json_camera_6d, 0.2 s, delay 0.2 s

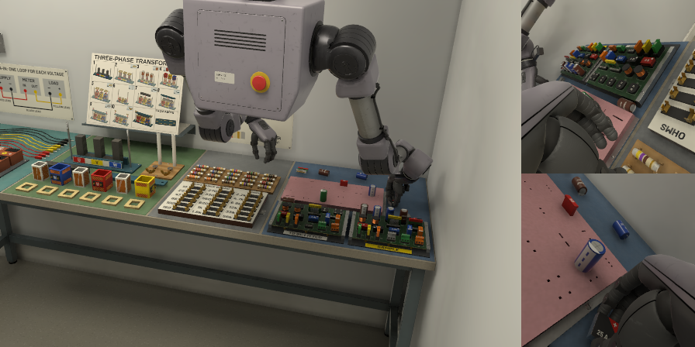R 477 99 1814, -3 91 42, -15 -42 89, 22, tips 14 28 124, 22 65 125, 5 65 125, -11 40 62, -27 38 56. L 5 -58 1859, -2 90 43, -76 -29 58, 30, tips 15 -24 124, 22 -69 125, 5 -69 126, -11 -40 66, -27 -38 60. Base. Camera 844, 3 -91 -42
{"right": {"position": [0.477, 0.099, 1.814], "rotation": [-0.988, 0.034, -0.151, -0.151, -0.421, 0.894], "gripper": 0.022, "thumb": [0.014, 0.028, 0.124], "index": [0.022, 0.065, 0.125], "middle": [0.005, 0.065, 0.125], "ring": [-0.011, 0.040, 0.062], "little": [-0.027, 0.038, 0.056]}, "left": {"position": [0.005, -0.058, 1.859], "rotation": [-0.647, 0.315, -0.694, -0.762, -0.292, 0.578], "gripper": 0.030, "thumb": [0.015, -0.024, 0.124], "index": [0.022, -0.069, 0.125], "middle": [0.005, -0.069, 0.126], "ring": [-0.011, -0.040, 0.066], "little": [-0.027, -0.038, 0.060]}, "base": [0.000, 0.000, 0.000]}

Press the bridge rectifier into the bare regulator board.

{"right": {"position": [0.477, 0.094, 1.812], "rotation": [-0.988, 0.034, -0.151, -0.151, -0.422, 0.894], "gripper": 0.007, "thumb": [0.020, 0.070, 0.103], "index": [0.020, 0.041, 0.116], "middle": [0.005, 0.045, 0.115], "ring": [-0.011, 0.040, 0.058], "little": [-0.027, 0.038, 0.054]}, "left": {"position": [0.005, -0.058, 1.858], "rotation": [-0.647, 0.315, -0.694, -0.762, -0.291, 0.579], "gripper": 0.030, "thumb": [0.015, -0.024, 0.125], "index": [0.023, -0.069, 0.125], "middle": [0.005, -0.069, 0.126], "ring": [-0.011, -0.040, 0.066], "little": [-0.027, -0.038, 0.060]}, "base": [0.000, 0.000, 0.000]}
